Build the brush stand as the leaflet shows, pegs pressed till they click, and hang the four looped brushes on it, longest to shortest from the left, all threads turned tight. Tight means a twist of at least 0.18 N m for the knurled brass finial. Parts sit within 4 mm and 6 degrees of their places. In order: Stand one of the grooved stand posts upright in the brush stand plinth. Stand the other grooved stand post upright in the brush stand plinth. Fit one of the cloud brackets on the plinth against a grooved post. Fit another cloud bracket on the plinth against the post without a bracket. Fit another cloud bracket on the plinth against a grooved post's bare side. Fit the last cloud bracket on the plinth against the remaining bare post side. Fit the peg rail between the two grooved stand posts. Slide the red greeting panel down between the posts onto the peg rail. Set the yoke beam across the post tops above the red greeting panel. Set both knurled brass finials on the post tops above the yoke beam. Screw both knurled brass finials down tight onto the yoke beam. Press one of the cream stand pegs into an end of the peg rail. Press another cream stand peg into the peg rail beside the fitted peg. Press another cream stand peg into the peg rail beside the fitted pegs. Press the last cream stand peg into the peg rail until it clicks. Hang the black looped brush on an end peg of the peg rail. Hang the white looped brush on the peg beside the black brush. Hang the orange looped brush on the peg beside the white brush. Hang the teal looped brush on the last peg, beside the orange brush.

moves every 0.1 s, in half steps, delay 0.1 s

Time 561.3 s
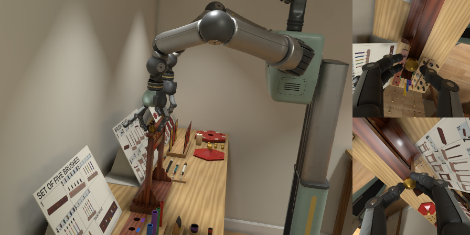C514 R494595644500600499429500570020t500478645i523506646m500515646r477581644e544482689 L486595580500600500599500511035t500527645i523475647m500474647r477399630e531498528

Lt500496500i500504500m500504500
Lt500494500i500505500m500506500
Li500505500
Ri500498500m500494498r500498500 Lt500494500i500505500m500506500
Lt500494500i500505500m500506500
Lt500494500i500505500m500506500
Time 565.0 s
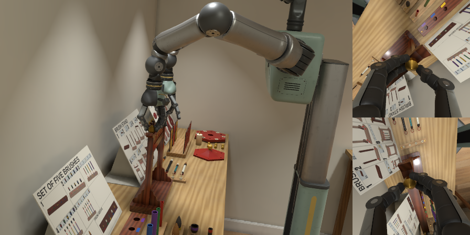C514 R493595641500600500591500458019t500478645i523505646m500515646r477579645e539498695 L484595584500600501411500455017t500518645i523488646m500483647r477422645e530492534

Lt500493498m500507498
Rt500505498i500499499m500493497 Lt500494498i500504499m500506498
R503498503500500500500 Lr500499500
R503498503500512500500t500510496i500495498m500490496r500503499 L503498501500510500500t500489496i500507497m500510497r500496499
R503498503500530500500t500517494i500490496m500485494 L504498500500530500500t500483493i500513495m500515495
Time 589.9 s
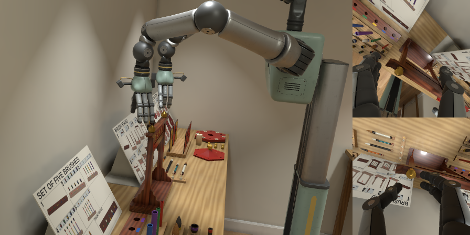C514 R491584642500600501519500402037t500472645i523526647m500526646r477600632e544483690 L472584585500600500456500590126t500572647i523428647m500428647r477424646e528491540

Rt500499501i500502501m500501501 Lt500503499
Rt500489504i500517503m500511503
Rt500473505i500541501m500527504
Rt500460502i500557493m500540501
Rt500462497i500559481m500537497
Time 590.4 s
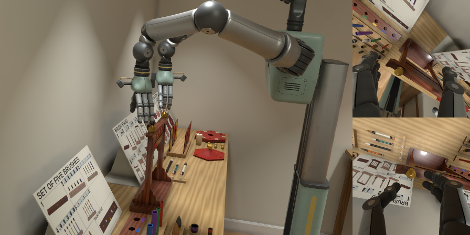C514 R491585642500600501519500402055t500464648i523541650m500536650r477600632e544483690 L472584585500600500456500590126t500576645i523427647m500427647r477425646e528491540

Rt500474496i500535485m500525496
Rt500484495i500514491
Rt500491497i500510492
Rt500495498
Rt500498499 B499502500
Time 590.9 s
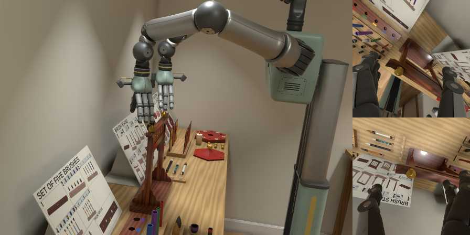C514 R491585642500600501519500402126t500426646i523596635m500574647r477600632e544483690 L472584585500600500456500590126t500576645i523427647m500427647r477425646e528491540

B494510500
B488523500
R506496493 B481536500
R507494485501500502500 B476545500
B472552501
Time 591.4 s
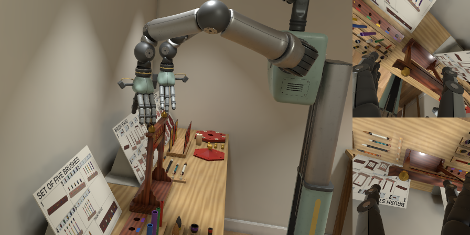C514 R494585635500600500519500402126t500425645i523602629m500574647r477600632e547483681 L475584578500600499456501590126t500576645i523427647m500427647r477425646e531491531

B473551501
B475548500
L500500511 B480538500
B486527500
B493513500
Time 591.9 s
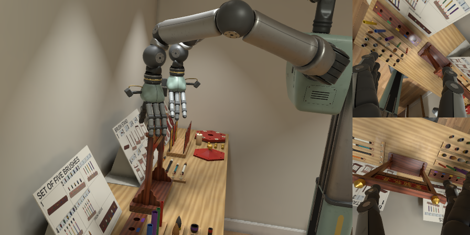C514 R504584603500600501519501402126t500425645i523602629m500575647r477600632e556483654 L485584546500600501456499590126t500576645i523427647m500427647r477425646e540491504

hold
hold
hold
hold
hold
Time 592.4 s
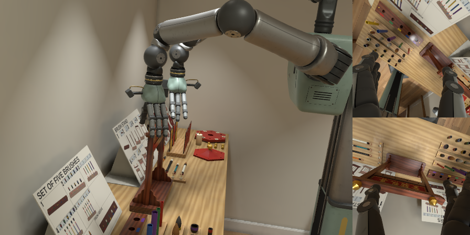C514 R504585603500600500519500402126t500425645i523602629m500575647r477600632e558483651 L485584546500600500456500590126t500576645i523427647m500427647r477425646e541491501

hold
hold
hold
hold
R504506509t500501500m500499500r500503498 L502498512500484500500t500499500i500501500r500501500
